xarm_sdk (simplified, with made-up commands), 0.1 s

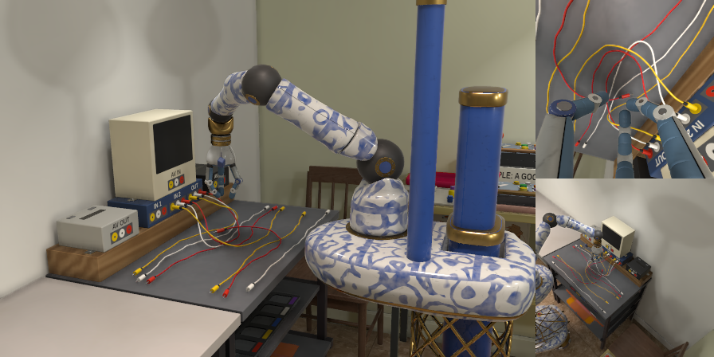R 563 -127 147, 4 0 -100, 100 -4 4, 22, tips 0 -34 147, 10 6 147, -10 6 147. Base. Camera -211 1329 608, 38 -89 -25, -92 -39 -2
arm.set_servo_cartesian([562.8, -127.4, 147.3, 177.9, -0.2, 87.8])
arm.set_gripper_position(133)
arm.move_thumb(0.0, -34.2, 146.8)
arm.move_index(9.7, 5.6, 146.6)
arm.move_middle(-10.1, 6.1, 146.5)
base.move(0.0, 0.0, 0.0)

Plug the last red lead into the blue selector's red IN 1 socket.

arm.set_servo_cartesian([569.9, -137.0, 143.1, 179.5, 0.0, 94.8])
arm.set_gripper_position(132)
arm.move_thumb(0.0, -34.0, 146.2)
arm.move_index(9.4, 5.3, 146.6)
arm.move_middle(-10.0, 6.3, 146.8)
base.move(0.0, -0.2, 0.0)
